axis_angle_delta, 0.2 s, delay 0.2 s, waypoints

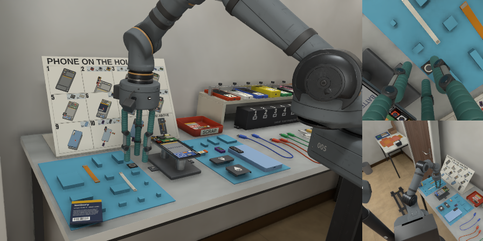R 479 -320 41, 0 0 -100, 96 26 0, 38. Base. Camera 647 439 390, -34 -89 -30, -94 32 10

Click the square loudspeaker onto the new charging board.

position: 1.7 -1.1 -1.3; rotation: -0.44 -0.89 0.10 0.8
base: 0.0 0.0 0.0
